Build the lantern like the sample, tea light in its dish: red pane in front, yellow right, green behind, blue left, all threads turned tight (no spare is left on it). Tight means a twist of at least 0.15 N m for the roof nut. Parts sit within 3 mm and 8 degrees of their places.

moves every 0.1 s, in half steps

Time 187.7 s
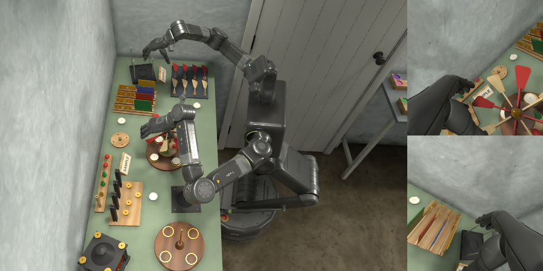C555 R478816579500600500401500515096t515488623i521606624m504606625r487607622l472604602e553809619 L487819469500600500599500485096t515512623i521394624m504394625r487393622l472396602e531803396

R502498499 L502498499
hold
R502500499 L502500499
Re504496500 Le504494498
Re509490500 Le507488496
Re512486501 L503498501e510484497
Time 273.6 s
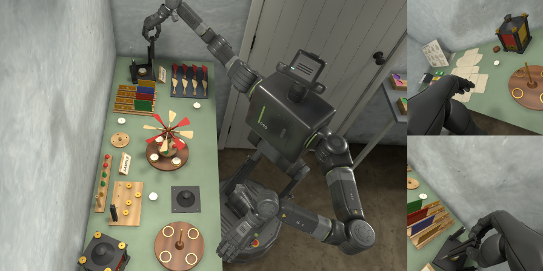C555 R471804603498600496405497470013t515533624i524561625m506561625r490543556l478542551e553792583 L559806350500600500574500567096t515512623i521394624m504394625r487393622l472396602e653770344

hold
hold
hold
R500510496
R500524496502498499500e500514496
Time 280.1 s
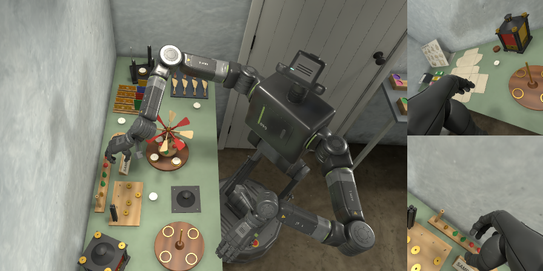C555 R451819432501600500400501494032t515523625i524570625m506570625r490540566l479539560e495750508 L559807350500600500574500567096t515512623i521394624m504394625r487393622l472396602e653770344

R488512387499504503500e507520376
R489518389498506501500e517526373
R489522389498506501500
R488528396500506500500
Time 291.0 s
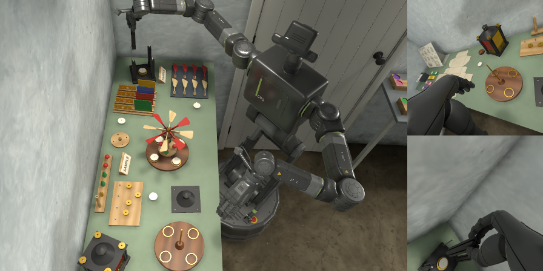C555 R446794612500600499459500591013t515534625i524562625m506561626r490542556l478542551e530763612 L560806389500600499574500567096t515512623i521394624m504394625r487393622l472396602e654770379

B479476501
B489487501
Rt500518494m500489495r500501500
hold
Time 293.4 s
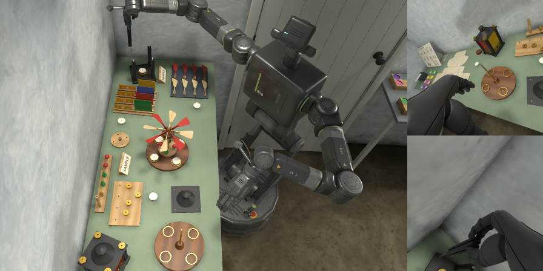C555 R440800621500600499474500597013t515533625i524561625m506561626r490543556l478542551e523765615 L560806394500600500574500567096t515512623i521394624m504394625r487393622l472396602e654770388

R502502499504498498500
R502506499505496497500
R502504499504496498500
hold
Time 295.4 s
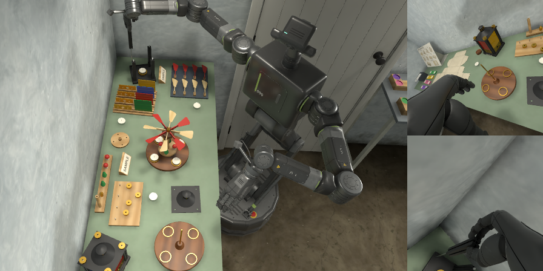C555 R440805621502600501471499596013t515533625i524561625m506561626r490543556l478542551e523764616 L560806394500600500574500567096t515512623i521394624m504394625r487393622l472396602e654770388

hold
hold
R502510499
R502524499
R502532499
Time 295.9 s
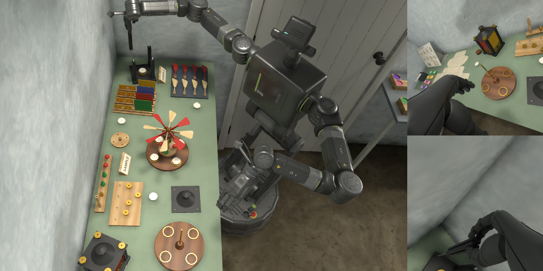C555 R440807621502600501471499596013t515533625i524561625m506561626r490543556l478542551e524764616 L560806394500600500574500567096t515512623i521394624m504394625r487393622l472396602e654770388

R501536497
R501548497
R501558497
R502566499
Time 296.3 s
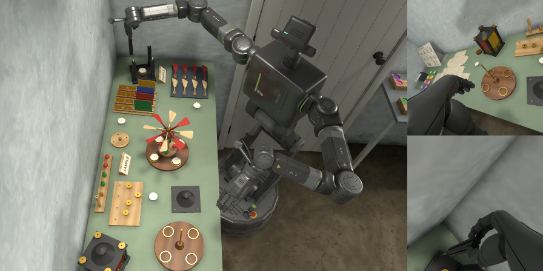C555 R440817621502600501471499596013t515533625i524561625m506561626r490543556l478542551e524765616 L560806394500600500574500567096t515512623i521394624m504394625r487393622l472396602e654770388

R502570499
R502572499
R501568497
R502558499
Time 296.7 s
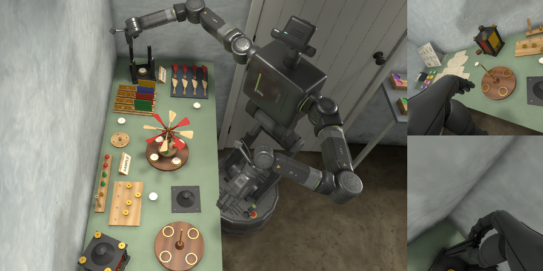C555 R440832621502600501471500596013t515533625i524561625m506561626r490543556l478542551e522766614 L560806394500600500574500567096t515512623i521394624m504394625r487393622l472396602e654770388

R502546499
R502530499
R502518499t501513496i499494498m500492496
R502510499t500505499i500498500m500497499
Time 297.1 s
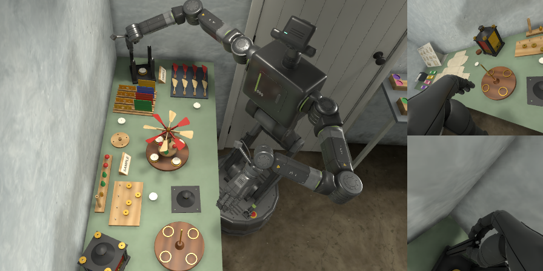C555 R440840621502600501471500596013t515533625i524561625m506561626r490543556l478542551e520767613 L560806394500600500574500567096t515512623i521394624m504394625r487393622l472396602e654770388

R501506497t500499500i500501500m500501500
R501502497t500499500
Rt500499500i500502500m500502500
Rt500498500i500503500m500502500
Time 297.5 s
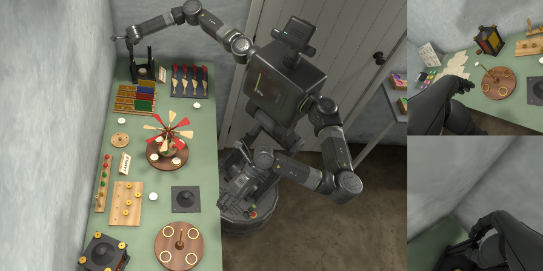C555 R440841621502600501471499596017t515531625i524563625m506562626r490543556l478542551e520767613 L560806394500600500574500567096t515512623i521394624m504394625r487393622l472396602e654770388

Rt500494500i500506500m500506500r500499501l500499501
Rt500494499i500506500r500498504
R502492499i500503500r500499503l501498505
R502480499m500501499r500499507l501499503
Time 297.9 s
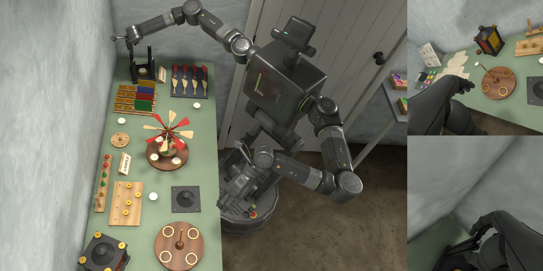C555 R440841621502600501471499596028t515525624i524569625m506568626r490541559l478541553e520767613 L560806394500600500574500567096t515512623i521394624m504394625r487393622l472396602e654770388

R502468499l501499506
R502466499
R504472498r500500502l500499504
R502484499r500500502
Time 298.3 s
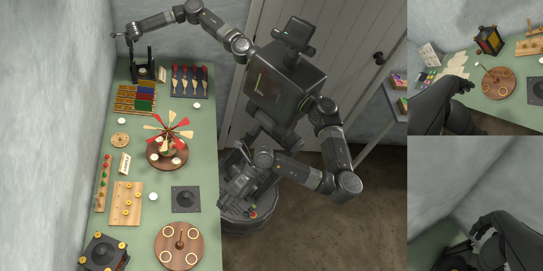C555 R440836621502600501471499596029t515525624i524569625m506568625r490541565l479539559e521766614 L560806394500600500574500567096t515512623i521394624m504394625r487393622l472396602e654770388

hold
hold
hold
Ri500501500
Rt500494502i500508502m500505501r500499503
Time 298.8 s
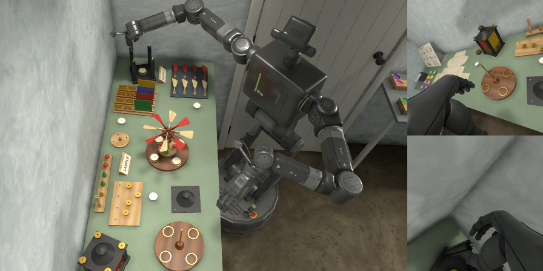C555 R440835621502600501471499596029t515525624i524569625m506568625r490541566l478539560e521766614 L560806394500600500574500567096t515512623i521394624m504394625r487393622l472396602e654770388

Rt500481502i499521502m500516502r500498518l502497509
Rt500470500i497531500m499527502r498519546l500506534
Rt501470498i497528497m498531500r495548552l496535548
Rt501480497m498523498r498562536l490563533
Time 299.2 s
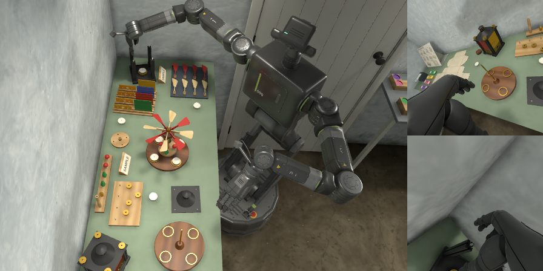C555 R440835621502600501471499596092t515493625i522602625m505599627r487568619l477555604e521766614 L560806394500600500574500567096t515512623i521394624m504394625r487393622l472396602e654770388

Rr500549511l492555511
Rt500497499r501522499l498530496
Rr500510498l501512495
R503490496t500504501i500496501m500496500r500499499l502485503
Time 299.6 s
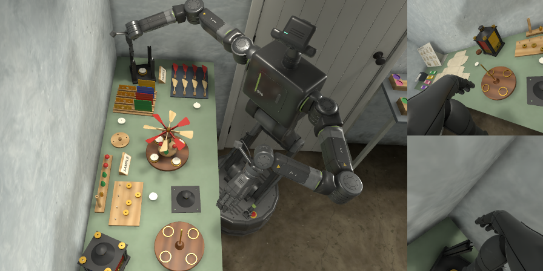C555 R440835621502600501471499596096t515488623i521604625m504606625r487604622l472600604e521766614 L560806394500600500574500567096t515512623i521394624m504394625r487393622l472396602e654770388

R502470495t500510501i500490500m500490500r500492499l500490504
R502452490501498502500t500515501i500489500m500488500r500489500l500497502
R503442479500492500500t500513500i500492499m500488500r500489500l500501501
R503446465500484500500t500512500i500492499m500488500r500488500l501493501
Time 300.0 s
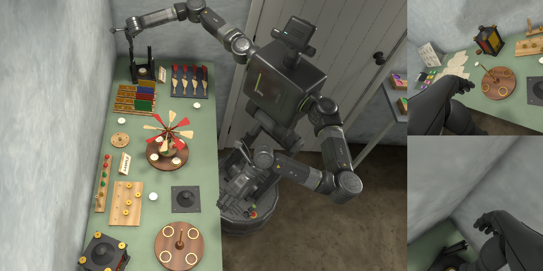C555 R440826618502600501468499595073t515504624i521591625m504592625r487592622l472592608e523765615 L560806394500600500574500567096t515512623i521394624m504394625r487393622l472396602e654770388

R503464461500472500500t500513500i500488500m500488500r500489500l501485501
R502482459500464500500t500513500i500488500m500488500r500489500l500489500
R503496456500460500500t500511500i500488500m500488500r500488500l499490500e519498515
R504502453500460500500t500509500i500488500m500488500r500488500l500489500e518502513
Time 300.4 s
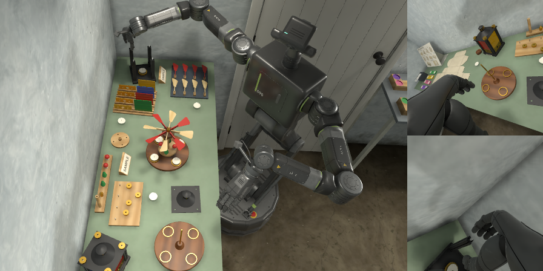C555 R440823610501600502446499584044t515518624i521576625m504577625r487577622l472576609e526763618 L560806394500600500574500567096t515512623i521394624m504394625r487393622l472396602e654770388

R503508447498460501500t500509500i500488500m500488500r500488500l500488500
R503510447500460500500t500509500i500489500m500489500r500489500l500496500
R504512445500460500500t500509500i500495500m500495500r500494500l500497500
R504510446500460500500t500503500i500496500m500496500r500496500
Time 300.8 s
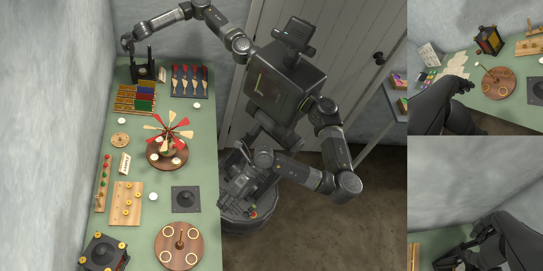C555 R441826600501600502425499566022t515528625i521565625m504565625r487565622l472568609e528763619 L560806394500600500574500567096t515512623i521394624m504394625r487393622l472396602e654770388

R504510453498460501500i500499500m500499500
R504508462498460501500t500503499i500496500m500498500
R502506472500460500500t500501500i500499500
R502502477500460500500t500503499i500498499
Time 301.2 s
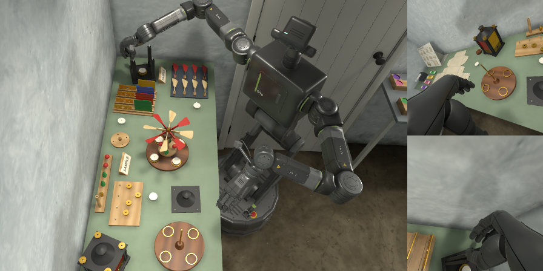C555 R441828593500600502409499542018t515530624i521562625m504563625r487564622l472566609e530762621 L560806394500600500574500567096t515512623i521394624m504394625r487393622l472396602e654770388

R502500481498460501500t500501500i500501500
R502500481498460501500
R502502481500460500500
R502504481500460500500
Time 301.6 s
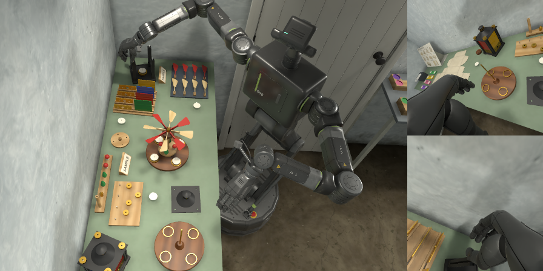C555 R441829589500600502401500515018t516531624i521563625m504563625r487564622l472566609e533761622 L560806394500600500574500567096t515512623i521394624m504394625r487393622l472396602e654770388

R502502481500460500500
R502502481499460498500
R502502481500460500500
R502502481500460500500
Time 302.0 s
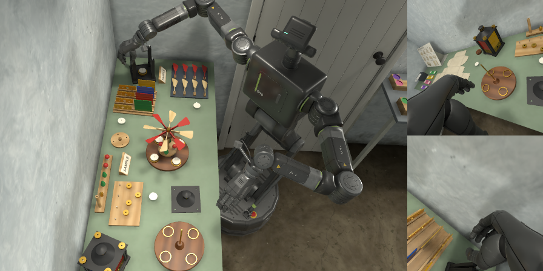C555 R441830585500600501401500486018t516531624i521563625m504563625r487564622l472566609e533761622 L560806394500600500574500567096t515512623i521394624m504394625r487393622l472396602e654770388

R503502483500462500500
R504502480500460500500
R504502480500460500500e495514498
R501502479500458500500
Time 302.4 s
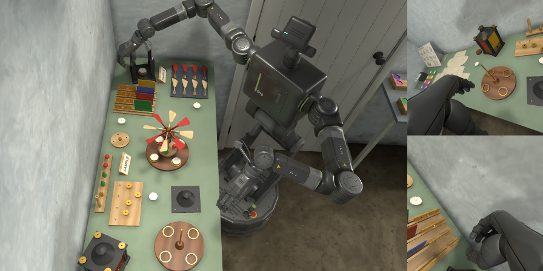C555 R442831582500600501408500460018t516531624i521563625m504563625r487564622l472566609e533762622 L560806394500600500574500567096t515512623i521394624m504394625r487393622l472396602e654770388

R502502481500460500500
R502504481500460500500
R502504481500460500500
R502504481500458500500
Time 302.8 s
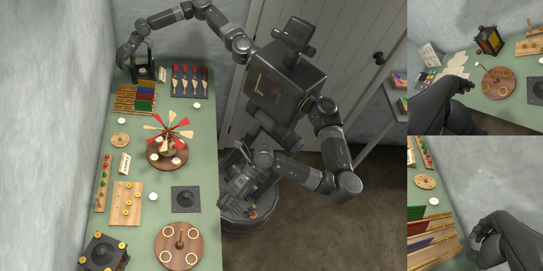C555 R442832578500600501423500436018t516531624i521563625m504563625r487564622l472566609e530764621 L560806394500600500574500567096t515512623i521394624m504394625r487393622l472396602e654770388

R503506483500458500500
R502508486500460500500
R502508486500460500500
R501508484500460500500
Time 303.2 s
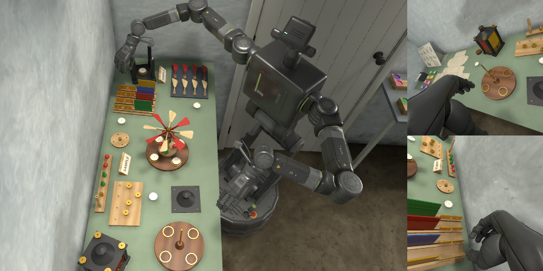C555 R442834575500600500444500417018t516531624i521563625m504563625r487564622l472566609e526766617 L560806394500600500574500567096t515512623i521394624m504394625r487393622l472396602e654770388

R501510484500458500500
R502512486500460500500
R503512487500460500500
R503512487500460500500
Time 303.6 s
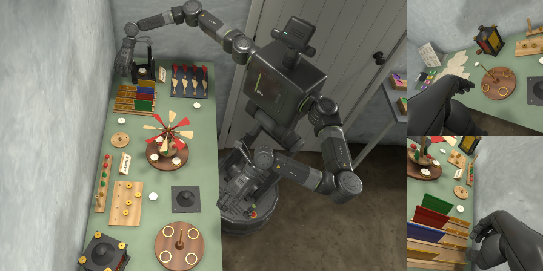C555 R442836573500600500466500406018t516531624i521563625m504563625r487564622l472566609e520768612 L560806394500600500574500567096t515512623i521394624m504394625r487393622l472396602e654770388

R503514487500458500500
R503522487500462500500
R502542481500470500500
R503562479500482500500
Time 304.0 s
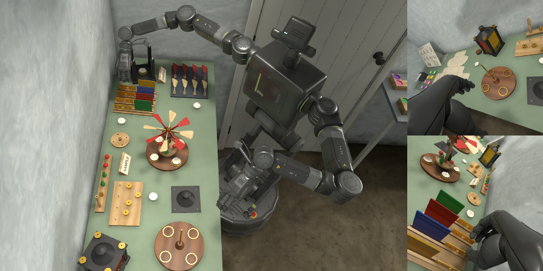C555 R442843569500600499493499400018t516531624i521563625m504563625r487564622l472566609e513770605 L560806394500600500574500567096t515512623i521394624m504394625r487393622l472396602e654770388

R504578480502492499500
R503578487
R501562493
R504540498
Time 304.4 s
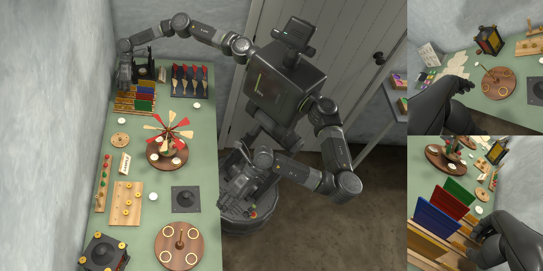C555 R442858567501600500495500400018t516531624i521563625m504563625r487564622l472566609e508776598 L560807394500600500574500567096t515512623i521394624m504394625r487393622l472396602e654770388

R502516499
R503502501
hold
hold
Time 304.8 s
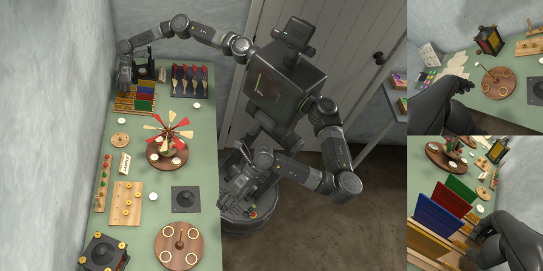C555 R442859567500600500495500400018t516531624i521563625m504563625r487564622l472566609e508777598 L560806394500600500574500567096t515512623i521394624m504394625r487393622l472396602e654770388

R502508499
R504520498
R503526496
R501522497t499501500i500497500m500497500r500496500l500497500
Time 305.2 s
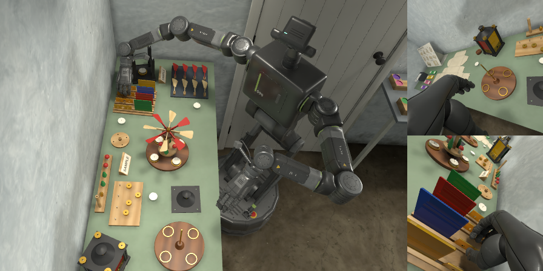C555 R442863567500600500495500400018t516531624i521563625m504563625r487564622l472566609e507779596 L560807394500600500574500567096t515512623i521394624m504394625r487393622l472396602e654770388

R502520499t499504500i500495500m500495500r500494500l500495500
R502518499i500495500m500495500r500494500l500495500
R503510501t500504500i500494500m500495500r500494500l500494500
R503502501t500503500i500494500m500495500r500494500l500494500
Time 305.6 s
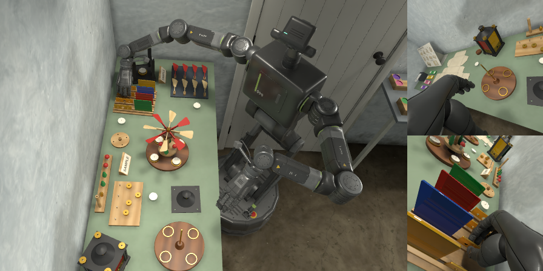C555 R442867567500600500495500400007t515535624i521557626m504557626r487556622l472559609e506781594 L560807394500600500574500567096t515512623i521394624m504394625r487393622l472396602e654770388

Rt500503501i500494500m500495500r500494500l500494500
Rt500504501i500495500m500495500l500494500
Rt500505500m500496500
Rt500504499i500497499m500499500r500496499l501495500
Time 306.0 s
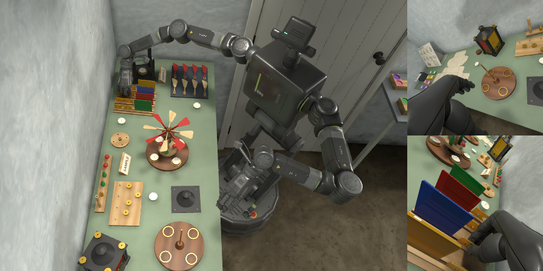C555 R442867567500600500495500400000t515537625i521552626m504552626r487552622l472553610e506781594 L560807394500600500574500567096t515512623i521394624m504394625r487393622l472396602e654770388

Rt501509496i500495497m500499498r500497499l501496500
Rt502514495i499492497m500497498
Rt502516494i499492497m500497498r501497499
R502490499
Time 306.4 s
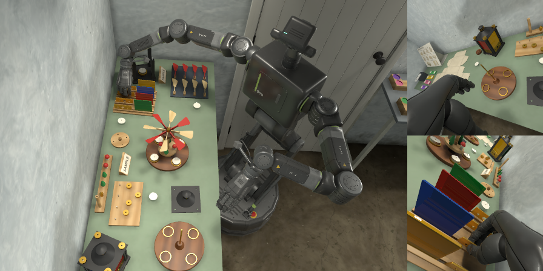C555 R442867567500600500495500400000t515538624i521551626m504552625r487551622l473549610e506782594 L560807394500600500574500567096t515512623i521394624m504394625r487393622l472396602e654770388

R502480499r501496498
R502468499
R503460501e511488521
R504446503
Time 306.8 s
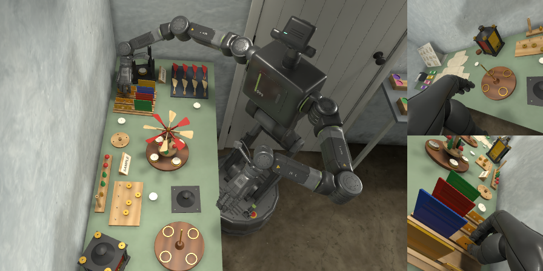C555 R442861567500600500495500400000t515539624i521552626m504552625r488550622l473549610e508779597 L560807394500600500574500567096t515512623i521394624m504394625r487393622l472396602e654770388

R504428507t501514495i499490496m500497499r500499499
R503418514498506501500
R502420521498518501500
R505432529498528501500
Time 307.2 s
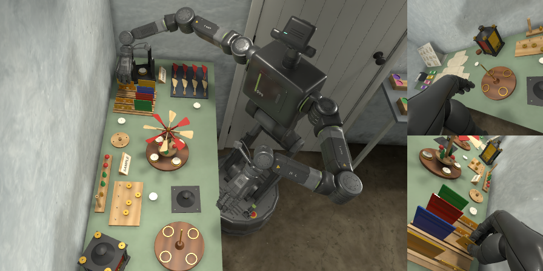C555 R442846571500600500487500401000t515539624i521552626m504552625r487550621l473549610e512773604 L560807394500600500574500567096t515512623i521394624m504394625r487393622l472396602e654770388

R505444533498534501500
R504452536498538501500
R504458538498540501500
R505460542499540503500
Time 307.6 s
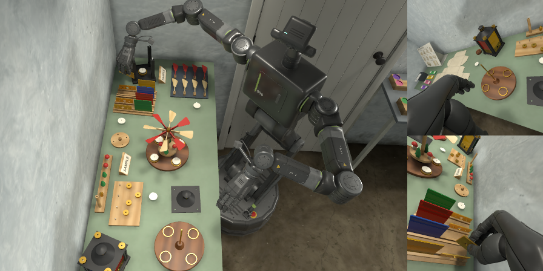C555 R443837578499600499461498408000t515539624i521552626m504552625r487550621l473549610e521767613 L560806394500600500574500567096t515512623i521394624m504394625r487393622l472396602e654770388

R504460545499538503500
R505460542499538503500e544484534
R505462542498538501500e541484529
R505462542498538501500
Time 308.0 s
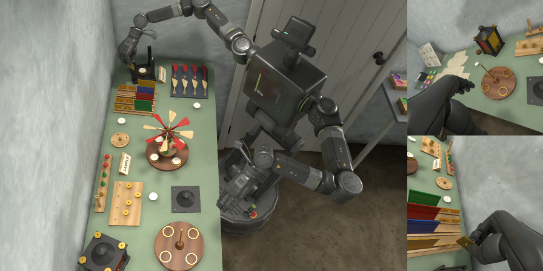C555 R443830587497600498438497421000t515539624i521552626m504552625r487550621l473549610e530762620 L560806394500600500574500567096t515512623i521394624m504394625r487393622l472396602e654770388

R504462545501540502500
R504462543501540502500
R505462542501540502500
R506466539499538503500
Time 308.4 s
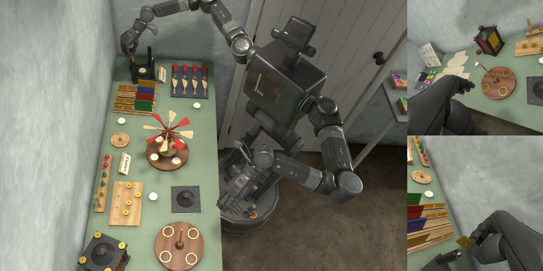C555 R444824595496600499421497439000t515539624i521552626m504552625r487550621l473549610e537756624 L560806394500600500574500567096t515512623i521394624m504394625r487393622l472396602e654770388

R504472536499538503500t500514495
R503480532501536502500
R503490528501530502500
R503506523500522500500
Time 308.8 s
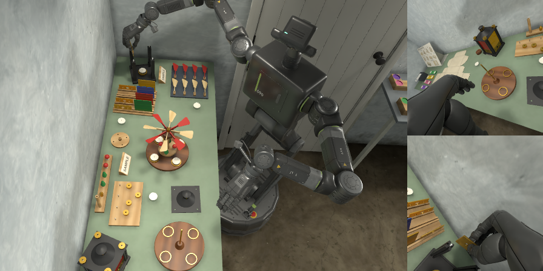C555 R444820602494600501409495460000t515539624i521552626m504552625r487551621l473549610e541750625 L560806394500600500574500568096t515512623i521394624m504394625r487393622l472396602e654770388

R502524517
R500526509
R501514502
hold
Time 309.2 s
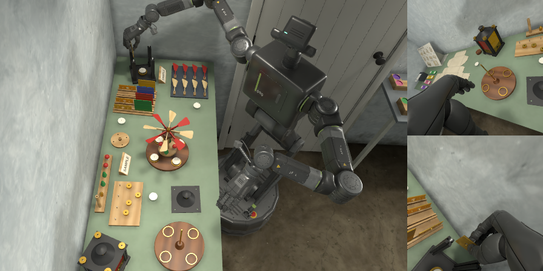C555 R444825605495600500407495464000t515539624i521552626m504552625r487551621l473549610e541750625 L560806394500600500574500567096t515512623i521394624m504394625r487393622l472396602e654770388

hold
hold
R499500498498504501500
R496504497497506499500
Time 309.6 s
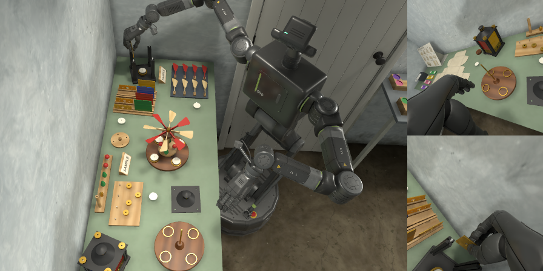C555 R444825605495600500406495466000t515539624i521552626m504552625r487551621l473549610e541750625 L560806394500600500574500567096t515512623i521394624m504394625r487393622l472396602e654770388

R498508496497506499500t500514495i499490496r500499500
R500508496
R501510497
R501510497
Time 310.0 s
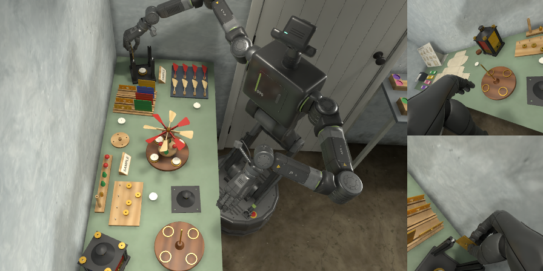C555 R444827605495600499406495468000t515539624i521552626m504552625r487551622l473549610e540751625 L560806394500600500574500567096t515512623i521394624m504394625r487393622l472396602e654770388

R502510499
R502508499
R501504497
R501500497
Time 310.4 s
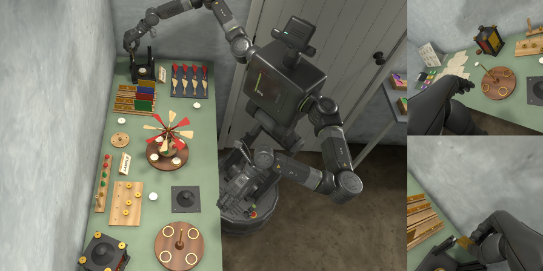C555 R444829605495600499406495468000t515539624i521552626m504552625r487551622l473549610e539751624 L560806394500600500574500567096t515512623i521394624m504394625r487393622l472396602e654770388

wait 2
R502498499
R502500499501502502500
R501504497
R501504497
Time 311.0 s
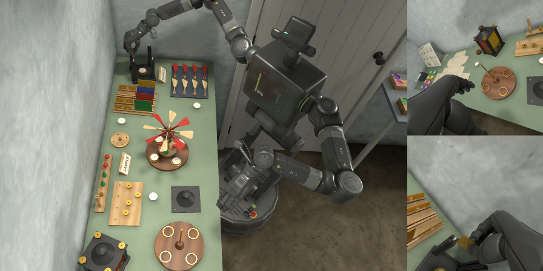C555 R444830605494600499405494468000t515539624i521552626m504552625r487551622l473549610e539751624 L560806394500600500574500567096t515512623i521394624m504394625r487393622l472396602e654770388

R501504497
R502504499
R501504497
R501504497
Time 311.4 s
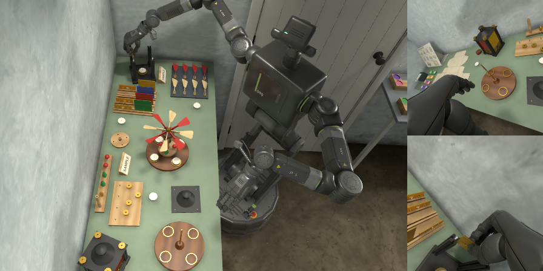C555 R444832605494600499405494468000t515539624i521552626m504552625r487551622l473549610e539752624 L560806394500600500574500567096t515512623i521394624m504394625r487393622l472396602e654770388

R501502497
hold
hold
R502510499501504497500
R502522499502508495500
